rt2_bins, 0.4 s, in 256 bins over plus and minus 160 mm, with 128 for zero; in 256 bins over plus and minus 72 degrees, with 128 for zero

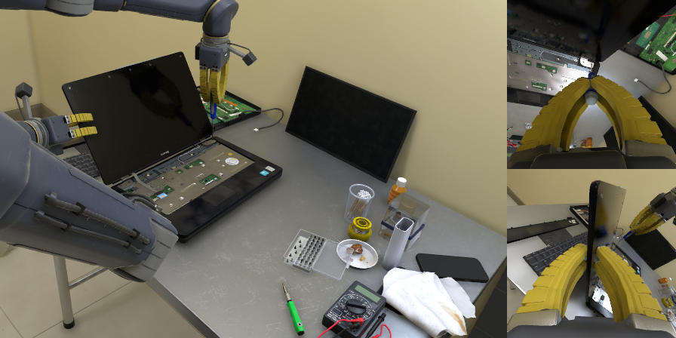R 487 269 899, 89 35 -28, 45 -76 47, 10. L 821 206 904, 5 0 -100, 87 49 4, 0. Camera 19 -612 1428, 65 53 -54, 68 -72 11

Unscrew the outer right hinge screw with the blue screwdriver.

0 128 128 128 128 128 128 238 128 128 128 125 130 218 254
